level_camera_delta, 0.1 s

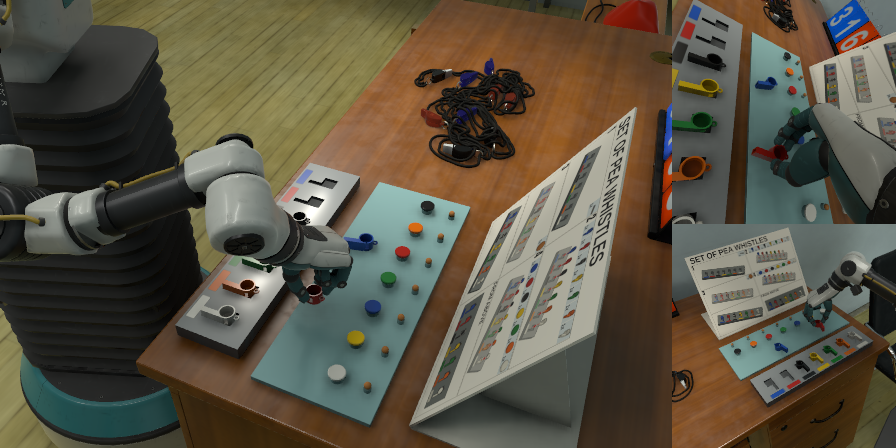R -29 639 590, 0 100 0, 78 0 62, 17, tips 15 30 124, 23 62 126, 6 62 125, -10 40 60, -21 39 54. Camera 701, 0 66 75, 100 0 0

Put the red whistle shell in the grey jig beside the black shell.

R498497552500493500485t501509498i499495499m500496499r500501499l500500499
